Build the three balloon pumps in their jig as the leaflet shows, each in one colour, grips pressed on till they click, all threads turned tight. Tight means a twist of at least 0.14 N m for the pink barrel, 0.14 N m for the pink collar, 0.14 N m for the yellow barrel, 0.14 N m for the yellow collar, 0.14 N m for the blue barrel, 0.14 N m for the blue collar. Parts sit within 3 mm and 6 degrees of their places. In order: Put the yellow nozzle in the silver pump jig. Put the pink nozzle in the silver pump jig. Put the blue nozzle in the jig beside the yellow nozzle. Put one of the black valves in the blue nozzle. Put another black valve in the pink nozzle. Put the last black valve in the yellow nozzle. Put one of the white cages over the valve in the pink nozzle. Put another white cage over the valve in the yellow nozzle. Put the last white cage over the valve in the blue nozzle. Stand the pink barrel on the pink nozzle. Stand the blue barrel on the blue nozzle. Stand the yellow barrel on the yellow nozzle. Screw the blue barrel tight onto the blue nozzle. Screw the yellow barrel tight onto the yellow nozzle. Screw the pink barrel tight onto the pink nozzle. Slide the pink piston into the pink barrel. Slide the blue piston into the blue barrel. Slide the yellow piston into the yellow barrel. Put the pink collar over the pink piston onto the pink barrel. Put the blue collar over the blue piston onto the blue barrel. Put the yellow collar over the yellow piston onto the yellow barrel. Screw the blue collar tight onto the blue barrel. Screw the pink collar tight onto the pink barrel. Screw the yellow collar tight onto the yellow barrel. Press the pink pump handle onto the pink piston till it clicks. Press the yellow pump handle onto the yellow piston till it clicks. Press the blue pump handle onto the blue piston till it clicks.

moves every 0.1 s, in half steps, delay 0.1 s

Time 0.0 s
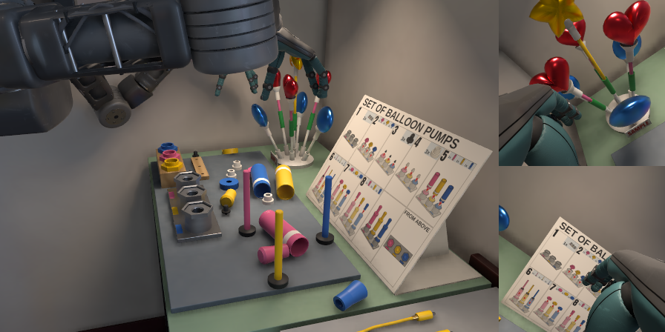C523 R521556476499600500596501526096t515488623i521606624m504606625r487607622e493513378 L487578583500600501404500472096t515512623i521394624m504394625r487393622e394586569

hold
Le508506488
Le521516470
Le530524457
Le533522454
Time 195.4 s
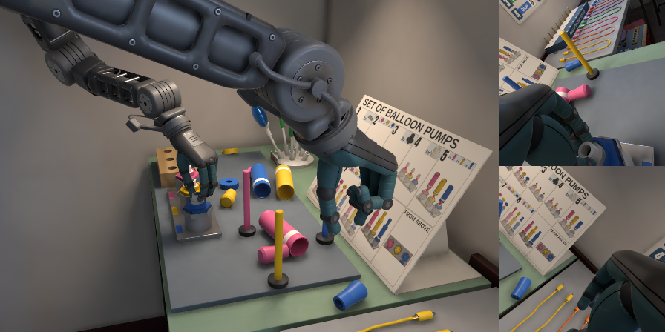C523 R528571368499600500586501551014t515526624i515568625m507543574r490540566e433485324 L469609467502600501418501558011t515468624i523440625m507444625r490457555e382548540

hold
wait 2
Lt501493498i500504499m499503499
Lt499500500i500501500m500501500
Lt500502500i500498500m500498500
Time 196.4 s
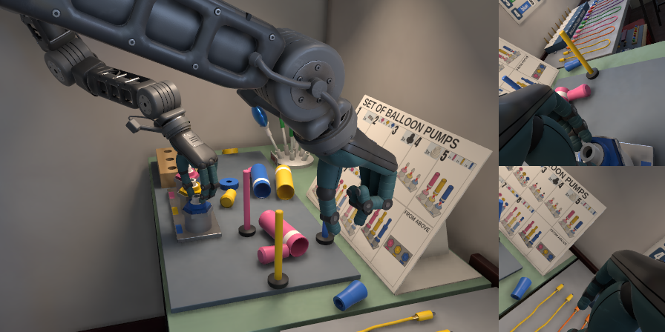C523 R528571368499600500586501551014t515526624i515568625m507543574r490540566e433485324 L469610467502600501418501558030t515477625i524431626m507432625r490458558e382548539

Lm500498500r500501506
Lr500500504
Lr500500503
L500492500
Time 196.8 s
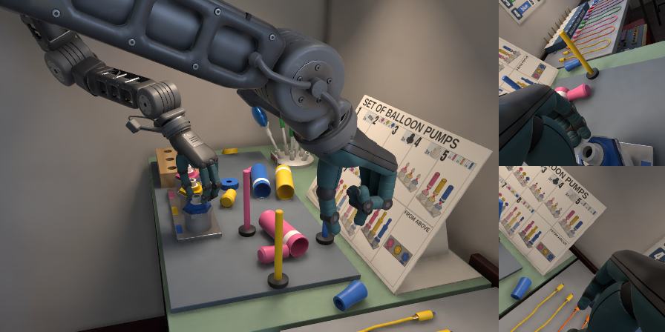C523 R528571368499600500586501551014t515526624i515568625m507543574r490540566e433485324 L469610467502600501418501558032t515477624i524430626m507430625r490459565e382548539

L500474500
L500464500
L500464500
L500474500
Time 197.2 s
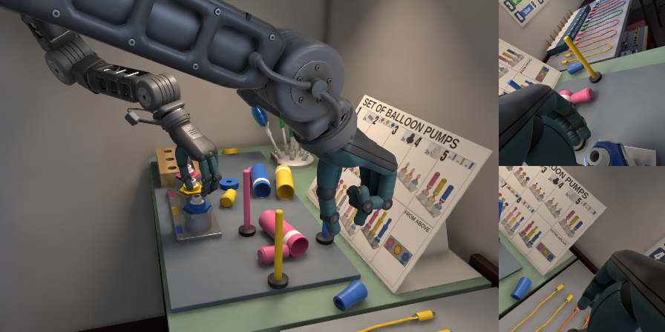C523 R528571368499600500586501551014t515526624i515568625m507543574r490540566e433485324 L469604467502600501418501558032t515477624i524430626m507430625r490460566e382548541

hold
hold
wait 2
L499500497
L495500497 B502500500
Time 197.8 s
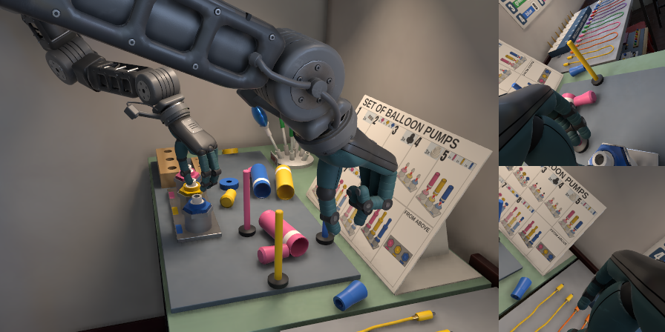C523 R528571368499600500586501551014t515526624i515568625m507543574r490540566e433485324 L469602467502600501418501558032t515477624i524430626m507430625r490460566e382548541

L488500497 B505500500
L484500497 B509500500
L480500495 B512500500
L475500492e488500507 B514500500
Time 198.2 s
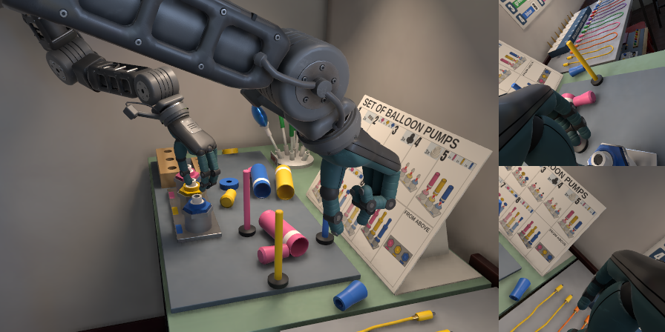C523 R530571368499600500586501551014t515526624i515568625m507543574r490540566e436485325 L468602467502600501418501558032t515477624i524430626m507430625r490460566e383548542

L474500494 B514500500
L478500496 B512500500
L480500495 B510500500
L485500495 B507500500
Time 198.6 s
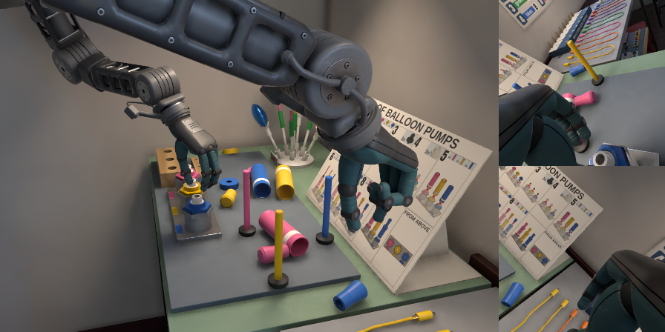C523 R536571370499600500586501551014t515526624i515568625m507543574r490540566e441485327 L469602467502600501418501558032t515477624i524430626m507430625r490460566e386548544

hold
hold
hold
hold
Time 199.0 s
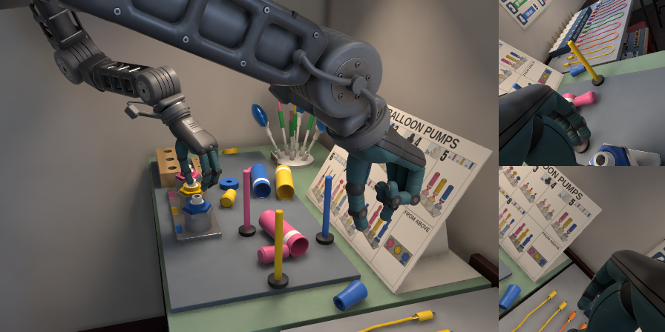C523 R537571370499600500586501551014t515526624i515568625m507543574r490540566e442485327 L469602467502600501418501558032t515477624i524430626m507430625r490460566e386549545

hold
hold
Rt500497501i500505501m499500503
Rt499486503i501516503m499502518
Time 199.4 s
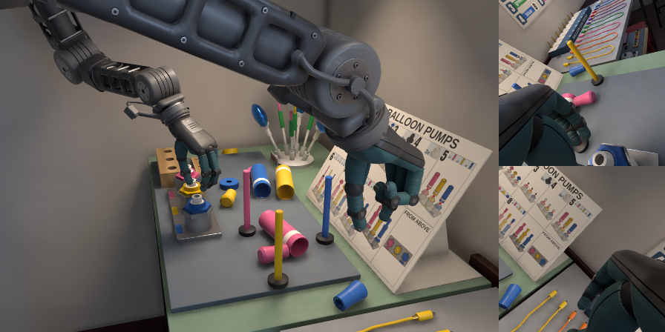C523 R537571370499600500586501551016t515525624i516569625m506543575r490540566e442485327 L469602467502600501418501558032t515477624i524430626m507430625r490460566e386549545

Rt500473501i505528501m498521540
Rt500468498i507530498m500553545
Rt500476496i506521496m501554529
Rt500487497m502540509
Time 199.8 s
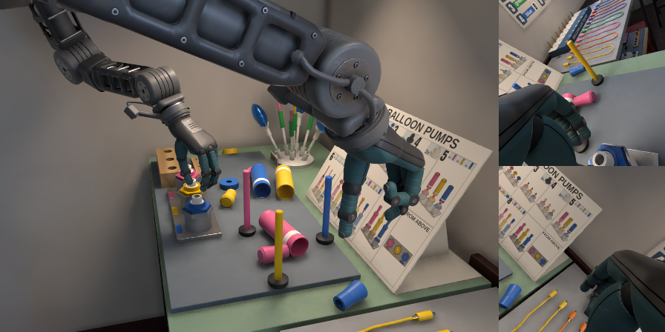C523 R537571370499600500586501551078t515496625i521600626m505578623r490540566e442485327 L469602467502600501418501558032t515477624i524430626m507430625r490460566e386549545

Ri502503499m501518500
Ri501501500
Rm500503500
hold
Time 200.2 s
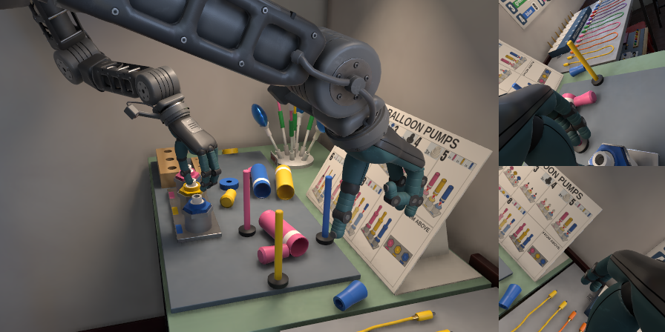C523 R537571370499600500586501551096t515487623i524606624m506606625r490540566e442485327 L469602467502600501418501558032t515477624i524430626m507430625r490460566e386549545

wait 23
R497506521497500501500t500511501i500492501m500494500 L501476503500496504500
R489514546493500501500t500517501i500484501m500488500 L501454507500488513500
R482522578488500503500t500515501i500485501m500488500 L506448516500476527500
R478528596485500504500t500507500i500489500m500488500 L508456524500466538500
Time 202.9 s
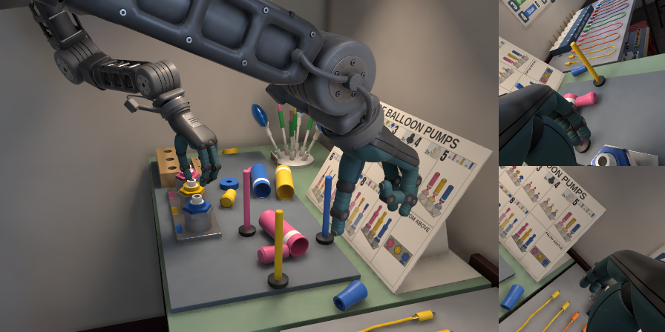C523 R536572374498600498586502551086t515498624i524596625m506600625r490540566e443486327 L469598467498600501416498555032t515477624i524430626m507430625r490460566e387548544

R474532612482500505500t500505500i500495500m500495500 L509460527496460545500
R472536622479500506500m500495500 L507460530493456550500
R471536628478500505500t500503500i500499500m500499500 L506460534489456550500
R472536626478500505500t500507500i500496500m500496500r500500499e559552571 L508460535485456548500
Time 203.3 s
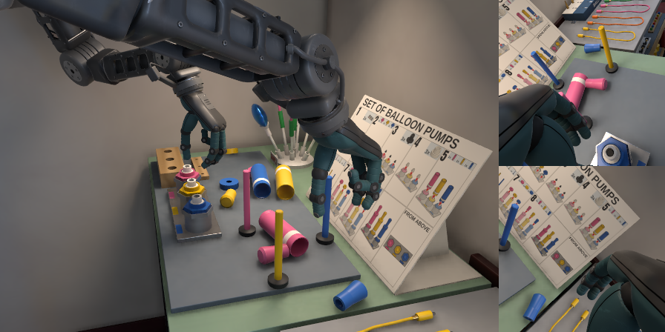C523 R530580398494598484586513550066t515507624i524586625m506589625r490540566e454496337 L469588473466594491409469528032t515477624i524430626m507430625r490460566e394548538

R470538626478500505500t500502500i500499500m500499500r499500500e560550583 L505462536482456547500e525492499
R470538626478500505500t500499500i500501500m500498500r500500501e559552593 L505462536477454547500e524488514
R469538627479500506500r500500501e554552604 L504462538475454543500
R470538626480500504500e547548614 L501464538471456541500
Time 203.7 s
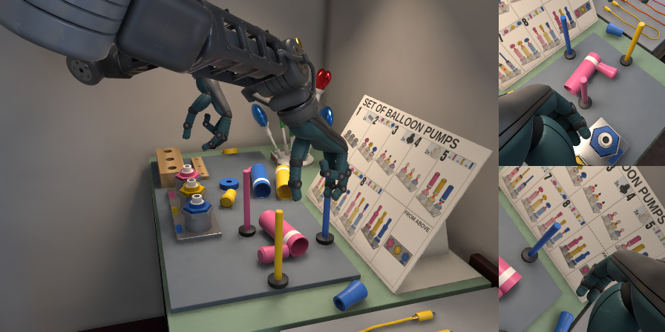C523 R525587420491595470585523547061t515510624i524585625m506587625r490540566e463504351 L469580478446578468416446508032t515477624i524430626m507430625r490460566e397547539

R471536615480498504500m500499500 L497466538466456537500
R474538603482498505500 L490472548465454530500
R481546575488500503500 L463494571471452508500
R486556547493500501500 L437518592480452486500
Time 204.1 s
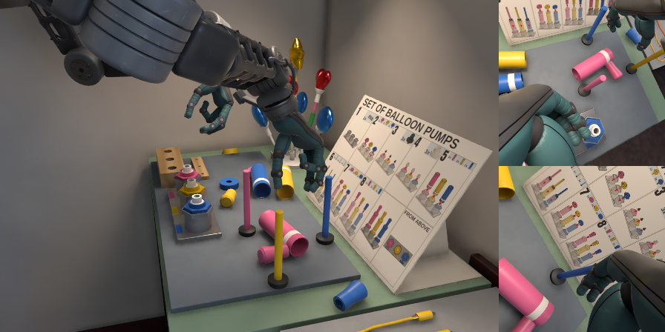C523 R519594443488590458584532544063t515508624i524586625m506586625r490540566e471513374 L469572485445553436432427498032t515477624i524430626m507430625r490460566e393548539

R491556518 L418538605492454471500
R495546506 L414544607497456465500
R503524499500500500500 L415546606500458462500e303468489
L414548603500458462500e318454463
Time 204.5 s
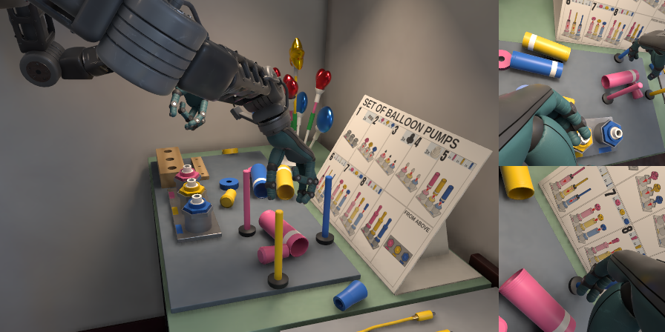C523 R517604449487588455584534543063t515508624i524586625m506586625r490540566e470518383 L456577504477552418424438481032t515477624i524430626m507430625r490460566e358549544

L414550603503458462500e339444446
L414548603507460463500e367438440
L415546601519470474500e401448434
L418542591534482485500e430456448
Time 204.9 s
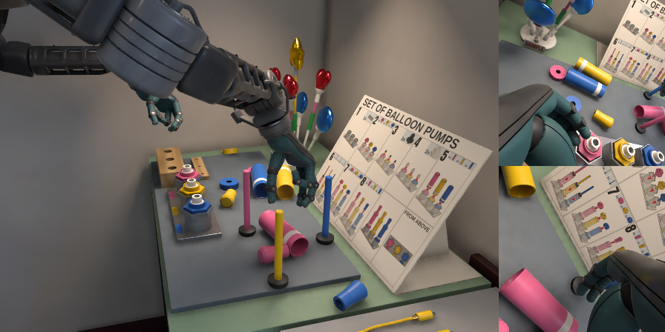C523 R517605449487588455583534543063t515508624i524586625m506586625r490540566e470519383 L438588528519556419419463455032t515477624i524430626m507430625r490460566e320536532

L432534571547500499500e452464475
L444524555556512512500
L453518546562518519500
L456518541562518519500
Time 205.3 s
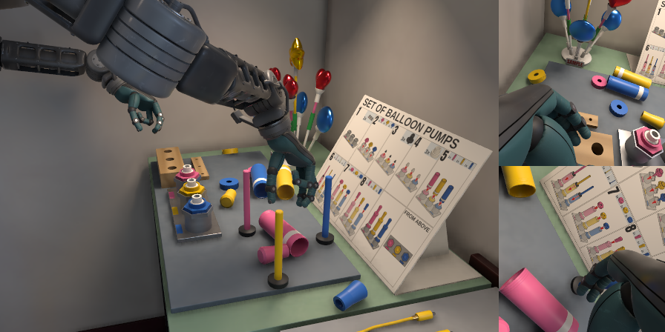C523 R517605449487588455583534543063t515508624i524586625m506586625r490540566e470519383 L426594542520576438419478446032t515477624i524430626m507430625r490460566e314530529

L456518536561518516500
L459518534556518512500
L464516529549516508500
L467514526541512507500
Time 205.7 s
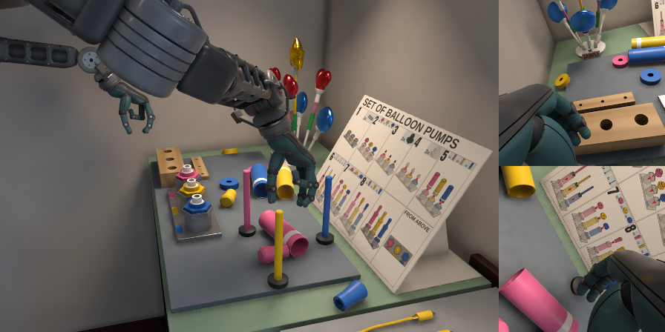C523 R518605449487588455583534543063t515508624i524586625m506586625r490540566e470519383 L417598551505596474414491450032t515477624i524430626m507430625r490460566e309527526

L475510519533508505500
L482508514525506503500e493492483
L492504507
L496502505
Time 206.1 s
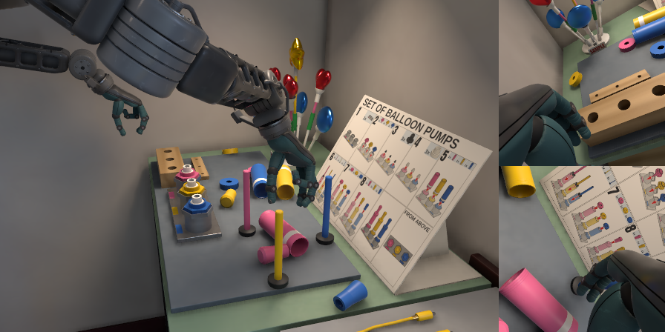C523 R518605449487588455583534543063t515508624i524586625m506586625r490540566e470519383 L411601556500600499410500456032t515477624i524430626m507430625r490460566e307524520

L499500502500500500500
hold
hold
R496516507t500504500i500498500m500498500r500500499
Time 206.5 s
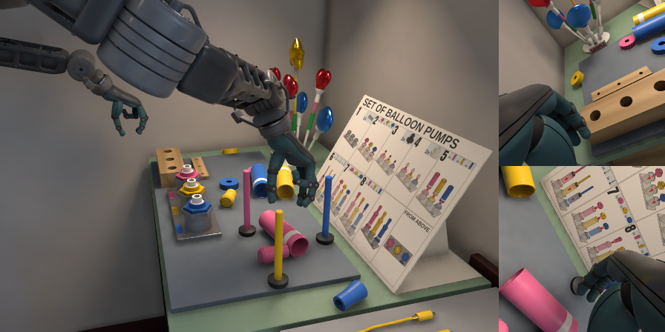C523 R518605449487588455583534543063t515508624i524586625m506586625r490540566e470519383 L411601557500600500410500456032t515477624i524430626m507430625r490460566e307524520

R491534514t500508500i500496500m500496500r500500498
R486550520499500502500t500503500i500499500m500499500r500500499e495516533 L500500500
R485552522t500498500i500499500r500500501
R489550517i500501500m500501500r500500501
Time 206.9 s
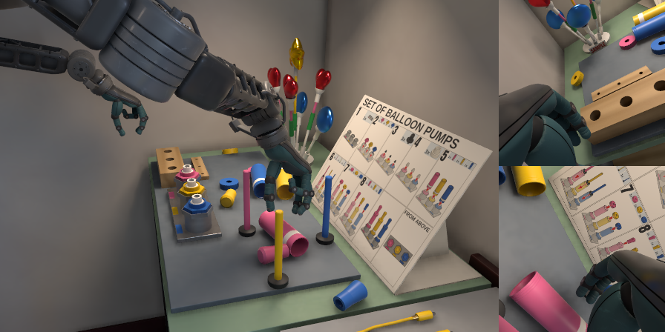C523 R516612452486588454583535543055t515513624i524583625m506583625r490540565e469521387 L411601557500600500410500456032t515477624i524430626m507430625r490460566e307524520

R490548511
R496542505
R499534502
R500526500
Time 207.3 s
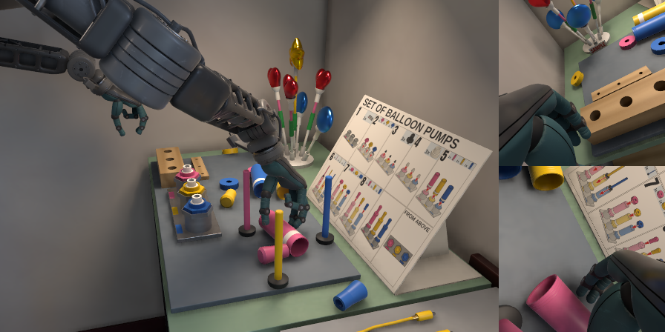C523 R514622454486588454583535543059t515510624i524584625m506584625r490540566e467525393 L411601557500600500410500456032t515477624i524430626m507430625r490460566e307524520

R500520500
R500512500
hold
hold
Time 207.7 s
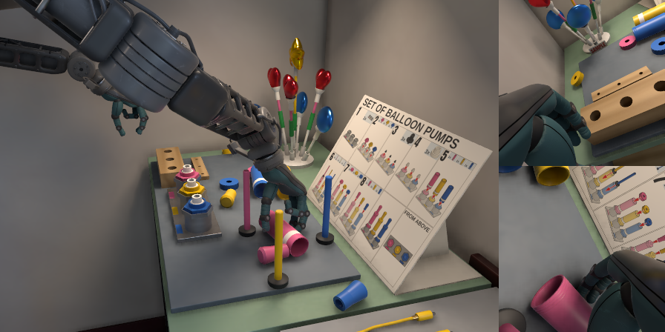C523 R514625454487588455583535543058t515510624i523582625m506584625r490540566e465527396 L411601557500600500410500456032t515477624i524430626m507430625r490460566e307524520

hold
R499500497497500501500i501502500
Ri501503500
hold
hold
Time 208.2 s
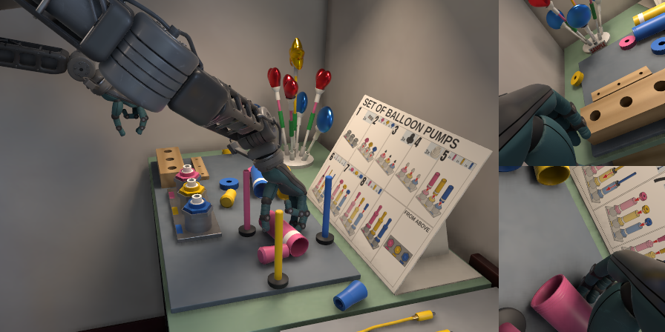C523 R514625454487588454583535543059t515510624i524583625m506584625r490540566e466527396 L411601557500600500410500456032t515477624i524430626m507430625r490460566e307524520

Rt500505500i500495500m500495500
hold
Rt500505500i500495500m500495500
Rt500504500i500495500m500495500
Rt500504500i500495500m500495500
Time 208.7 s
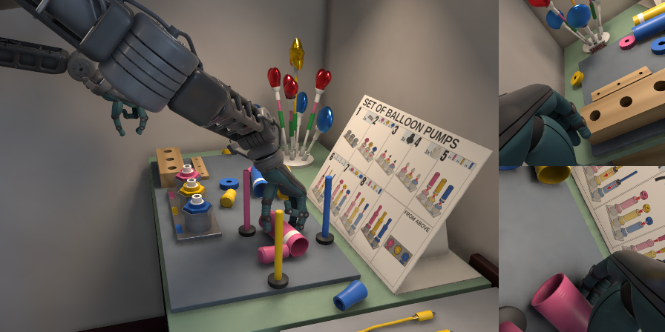C523 R514625454486588454583535543047t515515624i524577625m506578625r490540566e466527396 L411601557500600500410500456032t515477624i524430626m507430625r490460566e307524520

Rt500504500i500495500m500495500
Rt500504500i500495500m500495500
Rt500499500i499500500m500499500
Rt501513498i499495499m500495498r500500499
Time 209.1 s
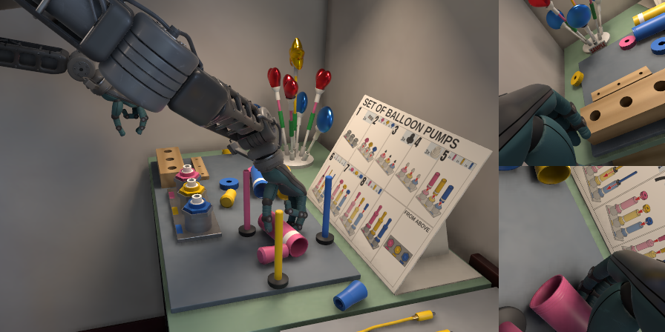C523 R514625454486588454583535543042t515516625i524573625m506574626r490540566e466527396 L411601557500600500410500456032t515477624i524430626m507430625r490460566e307524520

Rt502527493i499489497m500489496r500500497
Rt503536489i499483496m500484494
Rr500500497
R500488500t503535489i498481495m499482494r500500497
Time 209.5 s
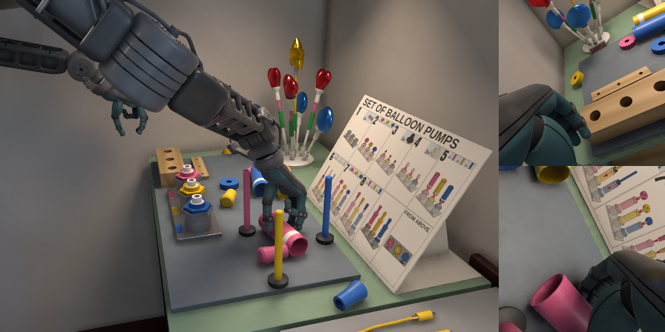C523 R514625454486588454583536543038t515520624i524573625m507573625r490540563e466527396 L411601557500600500410500456032t515477624i524430626m507430625r490460566e307524520

R500468500
R500442500r500500497
R502416501e523466462
R500392500m500483494r500501497e525456457
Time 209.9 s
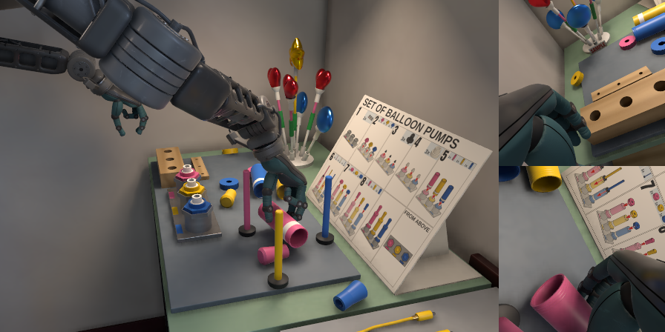C523 R514614454487588454583535543038t515519624i524572625m506572625r490540559e468523391 L411601557500600500410500456032t515477624i524430626m507430625r490460566e307524520

R502374501e526452455
R497364501502502501500e525452459
R494362504504502502500r500501498e522452464
R481372517515506505500e513460464
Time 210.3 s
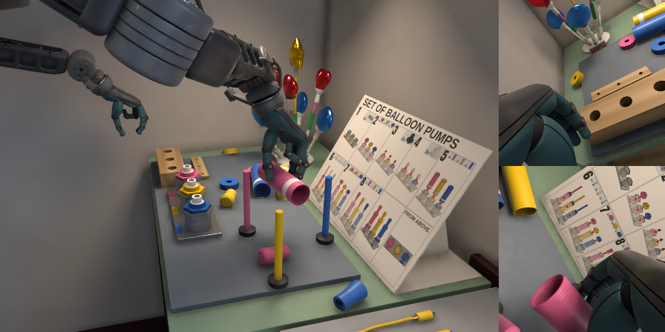C523 R514591455487588455584534543038t515519624i524572625m507572625r490541557e472516384 L411601557500600500410500456032t515477624i524430626m507430625r490460566e307524520

R458396535532512511500
R438430550549516517500
R425466557557518519500
R421490562562520519500
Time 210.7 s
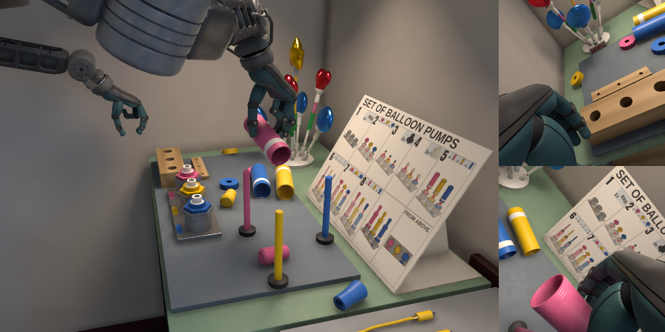C523 R505573463477595480585529544038t515519624i524572625m507572625r490542556e472511375 L411601557500600500410500456032t515477624i524430626m507430625r490460566e307524520

R420500563563522517500
R421504562564522515500e450544460
R420506563565520514500e444548464
R418506563566520514500e432556471
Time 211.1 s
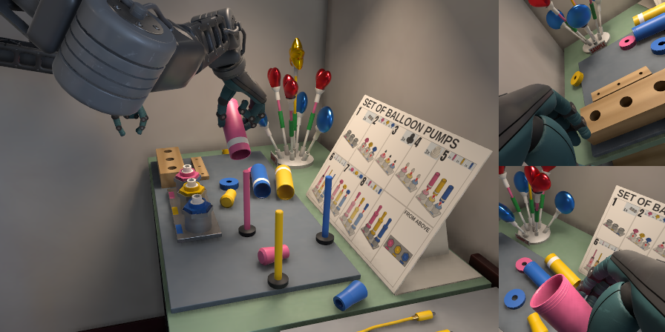C523 R489573478468591526589520542038t515519624i524572625m507572625r490542556e463520367 L411601557500600500410500456032t515477624i524430626m507430625r490460566e307524520

R418506564567520513500e418568480
R418508564566522510500e401578494
R417508566566522510500e377590511
R418516564563520508500
